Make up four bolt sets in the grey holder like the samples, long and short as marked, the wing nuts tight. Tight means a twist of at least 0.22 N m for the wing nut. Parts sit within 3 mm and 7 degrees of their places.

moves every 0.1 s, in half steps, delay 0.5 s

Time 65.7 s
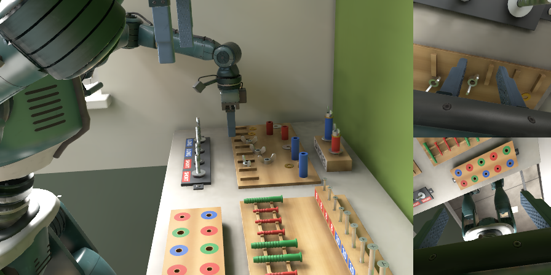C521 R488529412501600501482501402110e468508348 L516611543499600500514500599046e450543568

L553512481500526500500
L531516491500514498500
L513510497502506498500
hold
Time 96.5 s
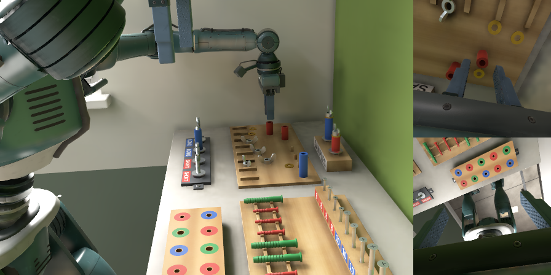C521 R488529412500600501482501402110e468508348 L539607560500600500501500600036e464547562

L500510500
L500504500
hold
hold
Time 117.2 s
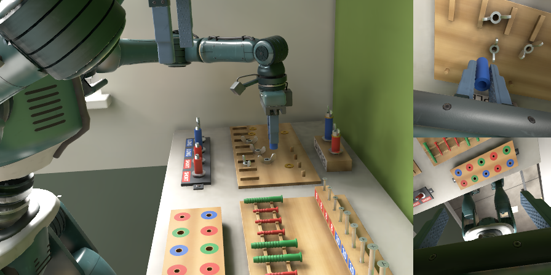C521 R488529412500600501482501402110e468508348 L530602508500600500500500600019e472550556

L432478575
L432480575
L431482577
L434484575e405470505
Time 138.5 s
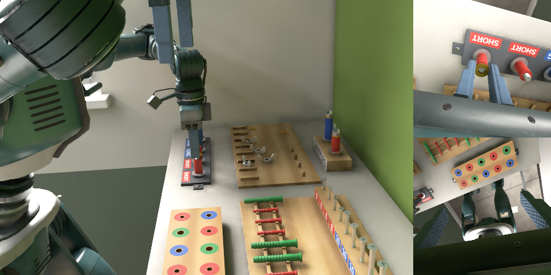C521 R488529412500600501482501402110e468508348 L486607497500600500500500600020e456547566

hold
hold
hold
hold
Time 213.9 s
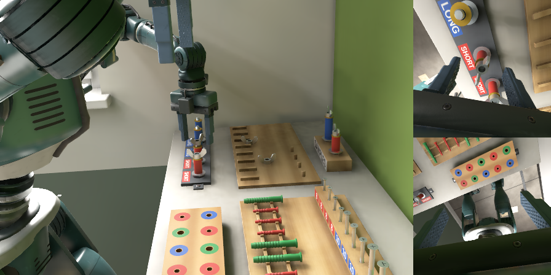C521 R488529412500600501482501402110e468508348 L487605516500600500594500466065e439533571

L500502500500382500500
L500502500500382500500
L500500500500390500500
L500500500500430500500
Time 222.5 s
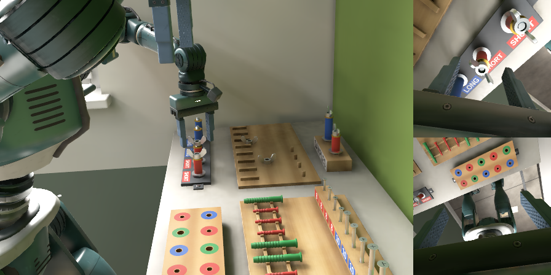C521 R488529412500600501482501402110e468508348 L487606516499600500410499456064e439535571

hold
hold
hold
hold
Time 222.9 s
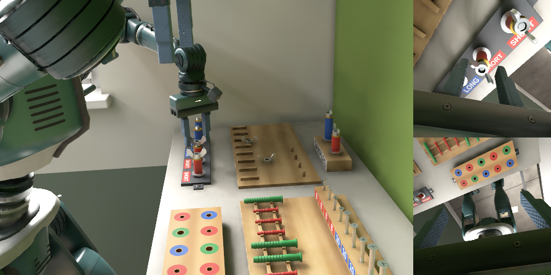C521 R488529412500600501482501402110e468508348 L487606515499600500410499456033e439535571

L500500500500524500500
L500500500500570500500
L500500500500602500500
L502500500500612500500
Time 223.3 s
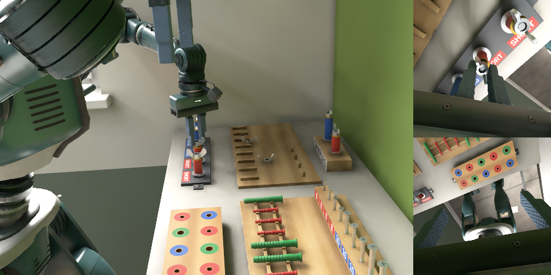C521 R488529412500600501482501402110e468508348 L487606515500600500410500456017e439535571

L502500500500612500500
L502500500500614500500
L502500500500614500500
L502500500500614500500
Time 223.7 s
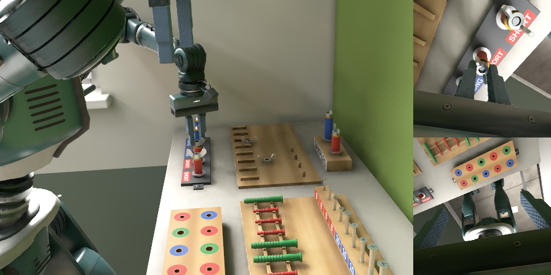C521 R488529412500600501482501402110e468508348 L487606515500600500401500488017e439535571

L500500498500614498500
L500500498500614498500
L500500500500616500500
L500500500500616502500
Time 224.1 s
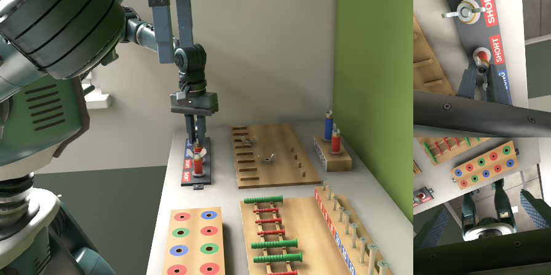C521 R488529412500600501482501402110e468508348 L487606516499600500424499565017e439535571

L500500500500614500500
L500500500500614500500
L500500500500614500500
L502500500500614500500
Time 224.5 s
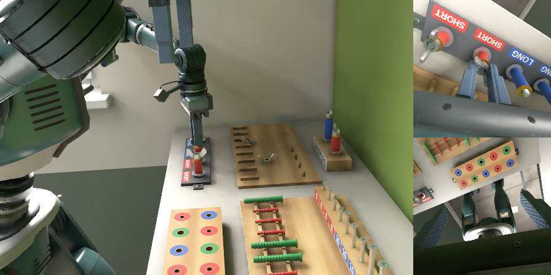C521 R488529412500600501482501402110e468508348 L487606515500600501497499600017e439534571

L502500500500614500500
L500500500500614500500
L500500500500614500500
L500500500500612500500
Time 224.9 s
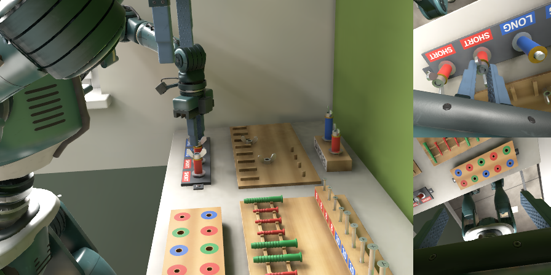C521 R488529412500600501482501402110e468508348 L487606516500600500572500569017e439534571

L500500500500614500500e497508503
L500500500500614498500
L500500500500614498500
L500500500500614500500
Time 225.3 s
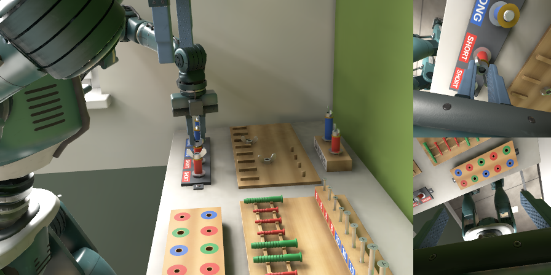C521 R488529412500600501482501402110e468508348 L487606516499600500600501493017e439534571

L500500500500616500500
L500500500500614500500
L500500500500612500500
L502500500500614500500
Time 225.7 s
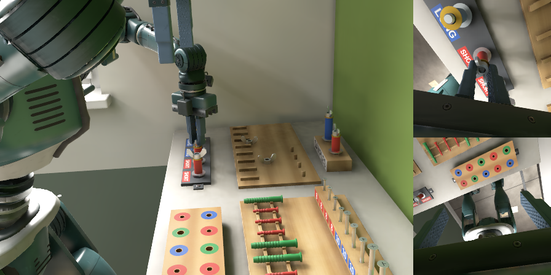C521 R488529412500600501482501402110e468508348 L487606516500600500562500422017e439534571

L502500500500590500500
L500500500500544500500
hold
L500500500500502498500
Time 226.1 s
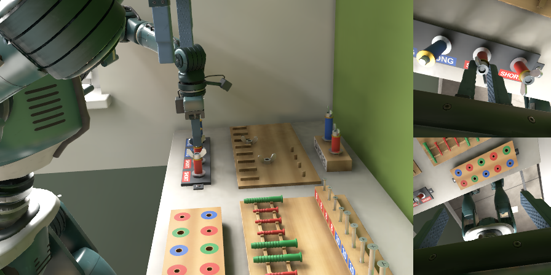C521 R488529412500600501482501402110e468508348 L487606515500600500483500401017e439534571

hold
L502500500500500500500
hold
hold
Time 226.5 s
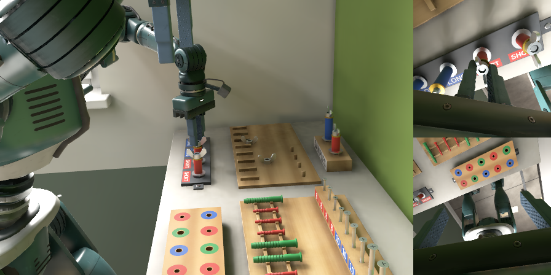C521 R488529412500600501482501402110e468508348 L487606515499600500437500422017e439534571

hold
L500500500500500498540
L500500500500500498540
L500500500500500500540
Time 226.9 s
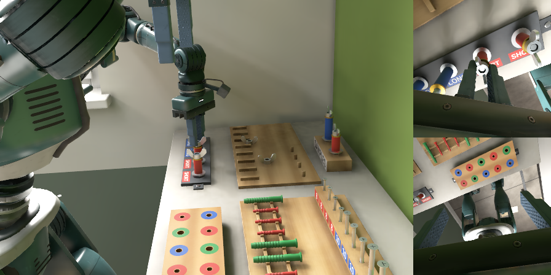C521 R488529412500600501482501402110e468508348 L487606516499600500437500422017e439534571

L500500500500500500538
hold
hold
hold
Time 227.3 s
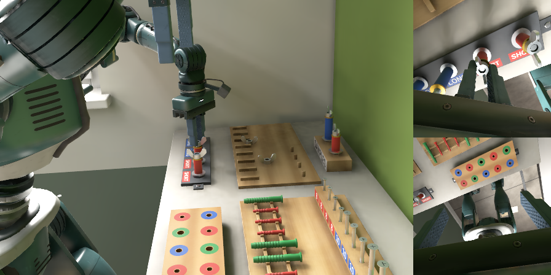C521 R488529412500600501482501402110e468508348 L487606516500600500437500422026e439534571

hold
L500500500500492500500
L500500500500454500500
L500500500500412500500
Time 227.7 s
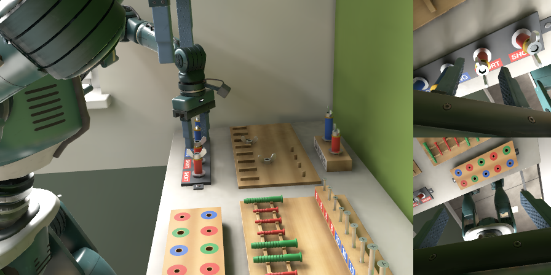C521 R488529412500600501482501402110e468508348 L487606516500600500437500422062e439534571

L500500500500390500500
L500500500500386500500
L500500500500388500500
L500500500500388500500
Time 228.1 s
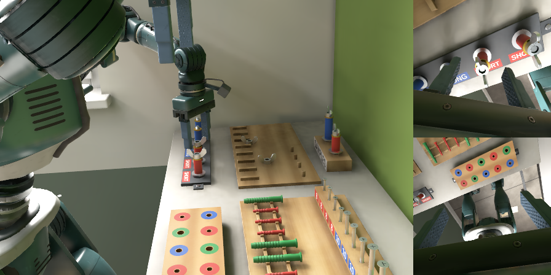C521 R488529412500600501482501402110e468508348 L487606516500600500448500414064e439534571

L500500500500386500500
L500500500500386500500
L500500500500386500500
L500500500500386500500
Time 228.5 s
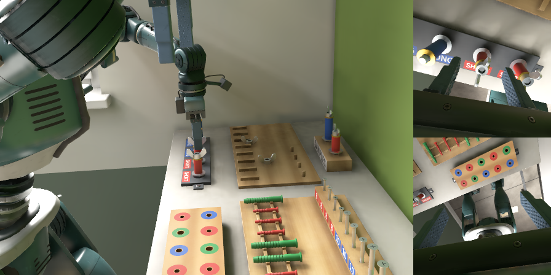C521 R488529412500600501482501402110e468508348 L487606516500600500527500404064e439534571

L500500500498386500500
L500500500500386500500
L500500500500386500500
L500500498500386500500
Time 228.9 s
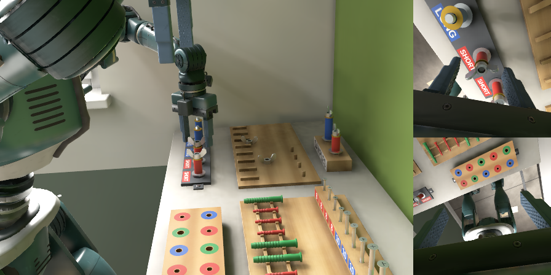C521 R488529412500600501482501402110e468508348 L487606516500600500589500455064e440534571

L500500500500386500500e497508503
L500500500500386500500
L500500500500388500500
L498500500500388500500
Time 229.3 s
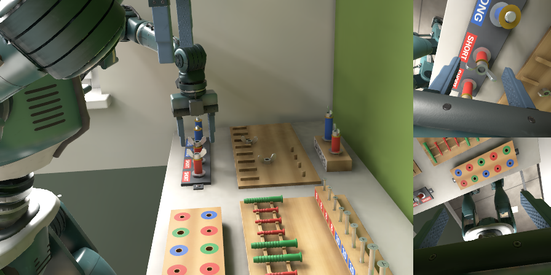C521 R488529412500600501482501402110e468508348 L487606516500600500593500537064e440534571

L500500500500386500500
L500500500500384500500
L500500500500386500500
L500500500500388500500
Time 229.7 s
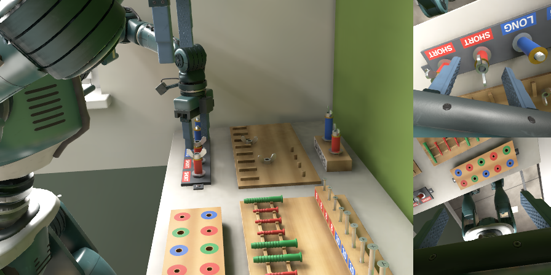C521 R488529412500600501482501402110e468508348 L487606515500600500535500594064e439535571

L500500500500386500500
L500500500500386500500
L500500500500386500500
L500500500500386498500
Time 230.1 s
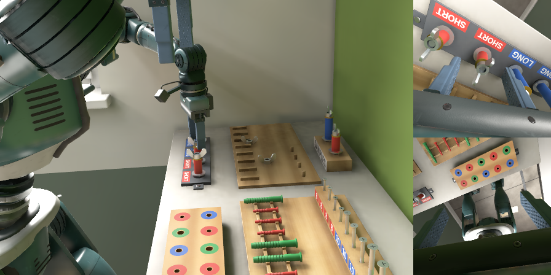C521 R488529412500600501482501402110e468508348 L487606515500600500454500589064e439535571

L500500500500386498500
L500500500500394500500
L500500500500434500500
L500500500500476500500
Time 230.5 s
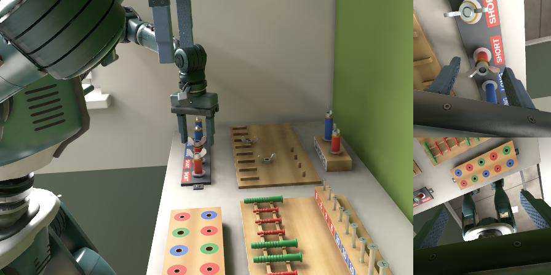C521 R488529412500600501482501402110e468508348 L487606515499600500403499525064e440535571

hold
L500500500500500500500
hold
hold
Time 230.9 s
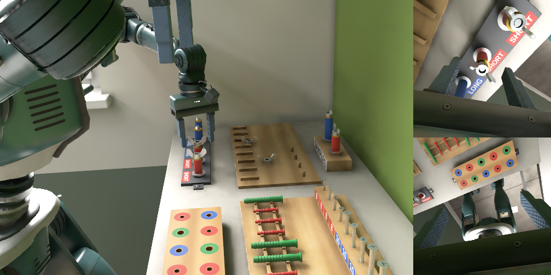C521 R488529412500600501482501402110e468508348 L487606515500600500410500457064e439534571

L500500500500500500460
L500500500500500500460
L500500500500500500460
L500500500500500500460
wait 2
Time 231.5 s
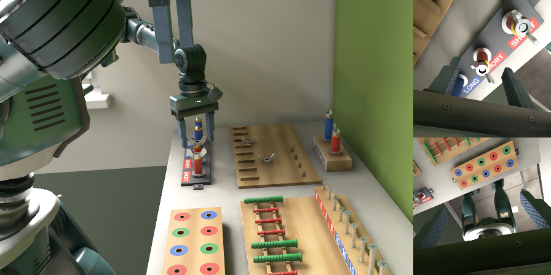C521 R488529412500600501482501402110e468508348 L487606515500600500411500455061e439534571

hold
hold
L500500500500508500500
L500500500500550500500
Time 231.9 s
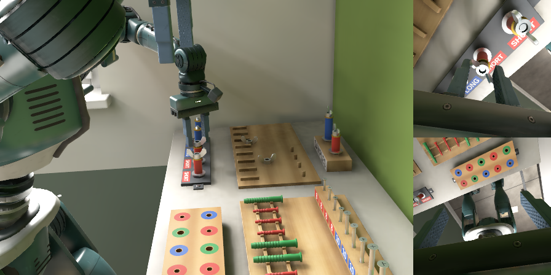C521 R488529412500600501482501402110e468508348 L487606515500600500411500455026e439534571

L500500500500596500500
L500500500500618500500
L500502500500620500500
L500502500500622500500
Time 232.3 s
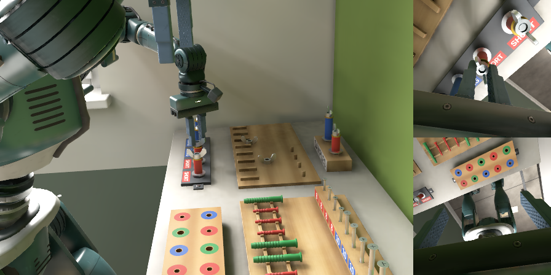C521 R488529412500600501482501402110e468508348 L487606515500600500410500457017e439534571

L500502500500622500500
L502502500500622500500
L502502500500622500500
L502500500500622500500e497506503
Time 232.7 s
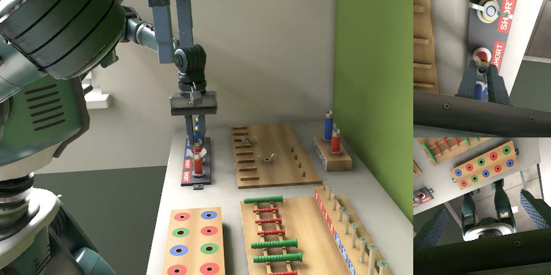C521 R488529412500600501482501402110e468508348 L487606515500600500405500533017e439534571

L500500500500622500500
L500500500500622500500
L500502500500622500500
L500502500500622500500
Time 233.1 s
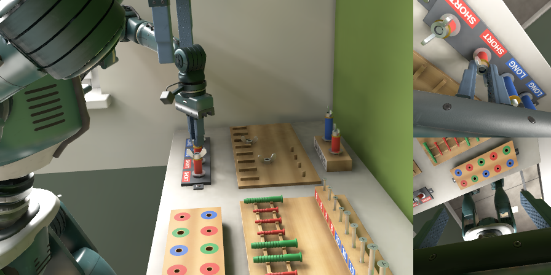C521 R488529412500600501482501402110e468508348 L487606515500600500466500594017e439534571

L502502500500622500500
L502500500500622500500
L500500500500620498500
L500500500500622498500
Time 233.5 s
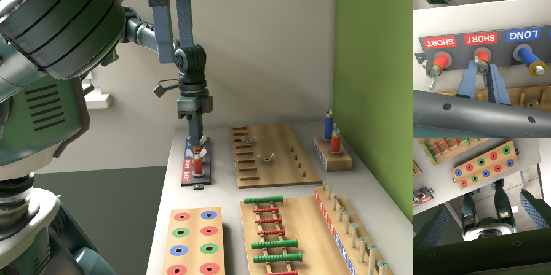C521 R488529412500600501482501402110e468508348 L487606515499600500552500585017e439534571

L500502500500622500500
L502502500500624500500
L500502500500622500500
L500500500500622500500
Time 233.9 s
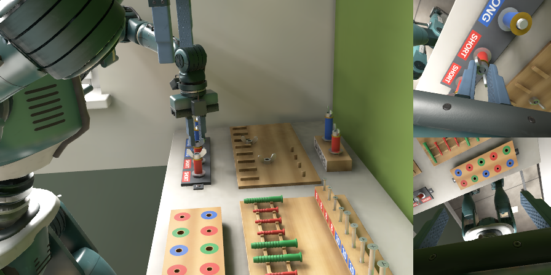C521 R488529412500600501482501402110e468508348 L487606516499600500599501513017e439534571

L500500500500624500500
L500500500500622500500
L500500500500622500500
L500500500500622500500e500506500
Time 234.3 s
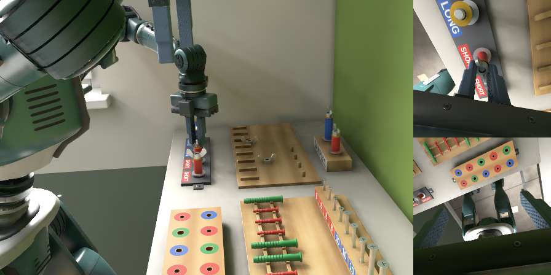C521 R488529412500600501482501402110e468508348 L487606516500600500572500431017e439534571

L500500500500614500500
L500500500500572500500
L500500500500528500500
hold
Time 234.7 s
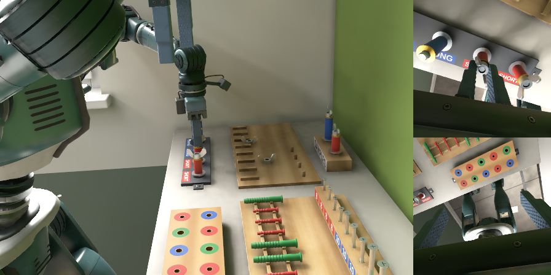C521 R488529412500600501482501402110e468508348 L487606516500600500491500400017e440533571

hold
L500500500500500500540
L500500500500500500540
L500500500500500500540
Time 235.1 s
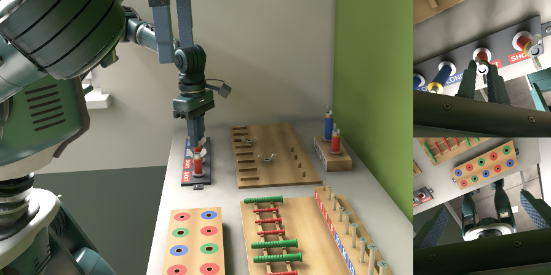C521 R488529412500600501482501402110e468508348 L487606516500600500441500419017e439534571

L500500500500500500535
hold
hold
hold
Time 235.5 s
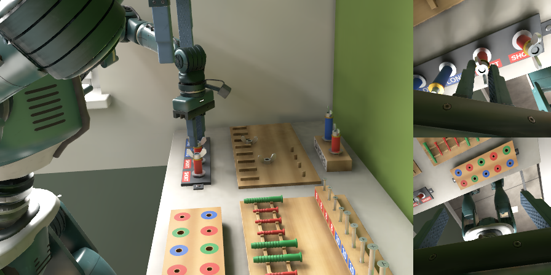C521 R488529412500600501482501402110e468508348 L487606516500600500441500420029e439534571

hold
L500500500500492500500
L500500500500454500500
L500500500500414500500
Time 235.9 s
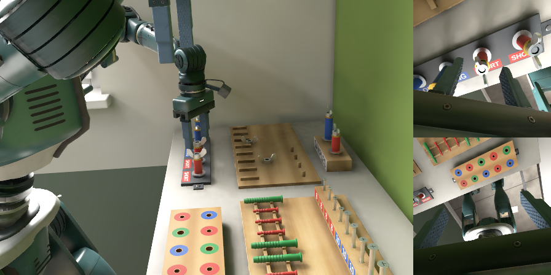C521 R488529412500600501482501402110e468508348 L487606516500600500440500420064e439534571

L500500500500394500500
L500500500500390500500
L500500500500388500500
L500500500500390500500
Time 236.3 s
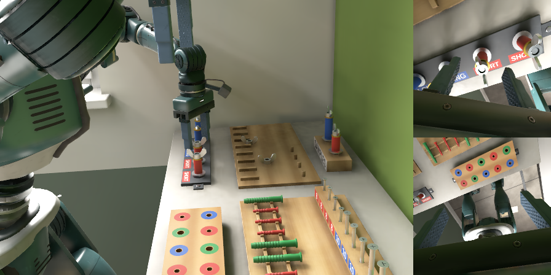C521 R488529412500600501482501402110e468508348 L487606516500600500452500412064e439534571

L500500500500390500500
L500500500500390500500
L500500500500390500500
L500500500500390500500
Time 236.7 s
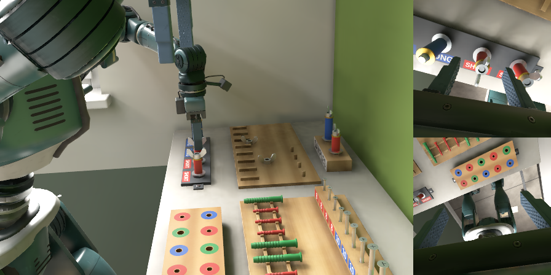C521 R488529412500600501482501402110e468508348 L487606516500600500529500404064e439534571

L500500500500388500500
L500500500500390500500
L500500500500390500500
L500500500500398500500
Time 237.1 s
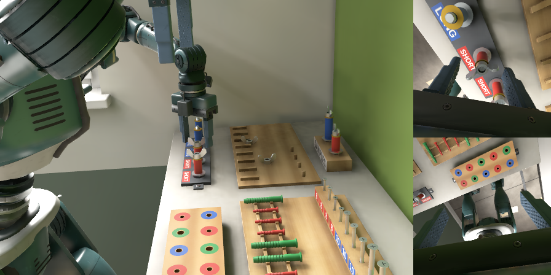C521 R488529412500600501482501402110e468508348 L487606516500600500589500455064e439534571

L500502500500434500500
L500502500500476500500
L500500500500496500500
hold
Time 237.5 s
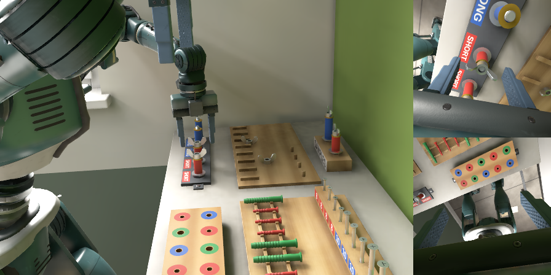C521 R488529412500600501482501402110e468508348 L487606516500600500594500533064e439533571

L500500500500500500460
L500500500500500500460
L500500500500500500460
L500500500500500500460
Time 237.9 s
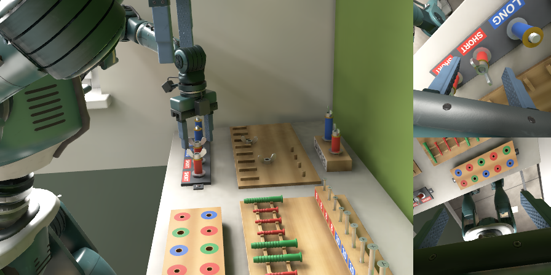C521 R488529412500600501482501402110e468508348 L487607516500600500580500560064e439534571

L500500500500500500460
L500500500500500500463
hold
hold
hold
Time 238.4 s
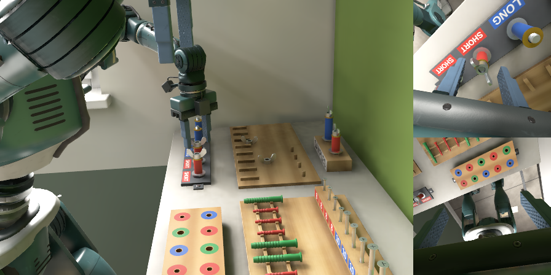C521 R488529412500600501482501402110e468508348 L487606516500600500580500560041e439533571

hold
L500500500500508500500
L500500500500542500500
L500500500500578500500e500508500
